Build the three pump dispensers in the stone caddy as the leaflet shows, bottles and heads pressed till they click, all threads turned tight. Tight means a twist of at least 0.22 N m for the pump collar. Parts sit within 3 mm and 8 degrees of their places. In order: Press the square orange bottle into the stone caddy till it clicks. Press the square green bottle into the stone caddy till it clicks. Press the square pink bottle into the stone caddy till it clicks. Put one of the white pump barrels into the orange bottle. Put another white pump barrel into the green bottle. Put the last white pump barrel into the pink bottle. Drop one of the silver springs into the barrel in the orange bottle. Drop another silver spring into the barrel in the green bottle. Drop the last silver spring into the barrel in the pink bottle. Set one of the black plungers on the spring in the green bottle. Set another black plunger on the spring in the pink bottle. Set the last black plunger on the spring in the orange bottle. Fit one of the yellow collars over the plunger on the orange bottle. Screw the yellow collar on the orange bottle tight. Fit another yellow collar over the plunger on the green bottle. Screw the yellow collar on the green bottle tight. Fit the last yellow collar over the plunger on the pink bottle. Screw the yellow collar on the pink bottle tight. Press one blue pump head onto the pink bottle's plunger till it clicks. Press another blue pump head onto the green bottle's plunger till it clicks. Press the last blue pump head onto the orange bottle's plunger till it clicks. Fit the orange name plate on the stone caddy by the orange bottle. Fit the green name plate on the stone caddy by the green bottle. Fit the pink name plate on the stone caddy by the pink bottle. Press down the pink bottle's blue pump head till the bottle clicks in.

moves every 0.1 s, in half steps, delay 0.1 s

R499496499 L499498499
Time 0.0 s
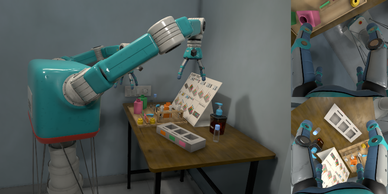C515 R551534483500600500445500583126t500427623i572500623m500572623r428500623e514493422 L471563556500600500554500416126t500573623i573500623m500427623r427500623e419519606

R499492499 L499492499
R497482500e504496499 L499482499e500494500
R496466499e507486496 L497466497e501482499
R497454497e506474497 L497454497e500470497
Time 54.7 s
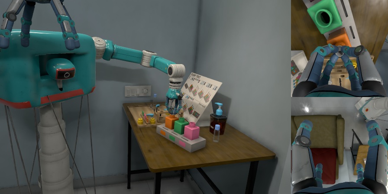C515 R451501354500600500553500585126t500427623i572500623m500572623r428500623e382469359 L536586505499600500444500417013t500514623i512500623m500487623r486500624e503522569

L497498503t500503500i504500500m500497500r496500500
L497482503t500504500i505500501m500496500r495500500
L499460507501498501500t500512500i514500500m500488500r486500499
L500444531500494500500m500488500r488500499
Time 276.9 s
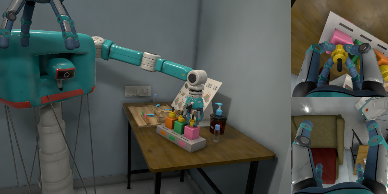C515 R451501354500600500553500585126t500427623i572500623m500572623r428500623e382469359 L556589476500600500400500492026t500520622i520500622m500480622r480500622e506523527

L499510501500610500500
L499510501500586500500
L499510501500542500500
hold
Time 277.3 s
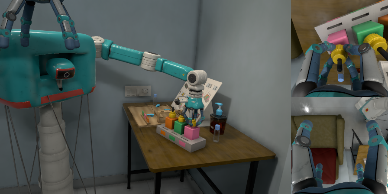C515 R451501354500600500553500585126t500427623i572500623m500572623r428500623e382469359 L556589477500600500417500556026t500520622i520500622m500480622r480500622e506523527

hold
L499504501t500481490i472500483m500527484r528500484
L499500501t500493497i489500496m500510496r511500496
L499496501500498500500t500501500i501500500m500499500r499500500
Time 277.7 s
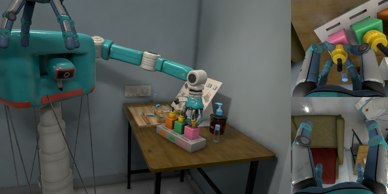C515 R451501354500600500553500585126t500427623i572500623m500572623r428500623e382469359 L556589477500600500418500558027t500520622i520500622m500480622r480500622e506522528

L497494500500490500500t500502500i502500500m500498500r498500500
L497494500500452500500t500503500i502500500m500498500r498500500
L499494501500412500500t500503500i503500500m500497500r497500500
L499496501500396500500t500505500i505500500m500495500r495500500
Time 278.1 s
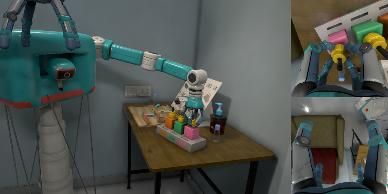C515 R451501354500600500553500585126t500427623i572500623m500572623r428500623e382469359 L556589476500600500406500535033t500523622i523500623m500476622r476500623e506522528

L499498501500394500500i505500500
L499498501500392500500
L499496501500392500500t500502501m500498501e500508500
L499496501500392500500i501500500
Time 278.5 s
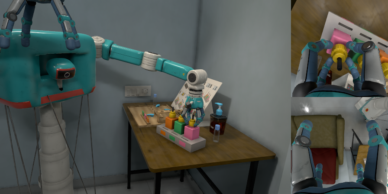C515 R451501354500600500553500585126t500427623i572500623m500572623r428500623e382469359 L556588477500600500410500456042t500528622i528500623m500472622r472500623e506523528

L497498500500392500500
L499498499500392500500
L499498501500392500500
L499496501500392500500
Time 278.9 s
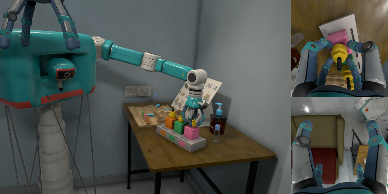C515 R451501354500600500553500585126t500427623i572500623m500572623r428500623e382469359 L556589476500600500471500404044t500529623i528500623m500471623r472500623e506524528

L499496501500392500500
L499496501500392500500
L499498501500392500500
L499498501500394500500e497514497
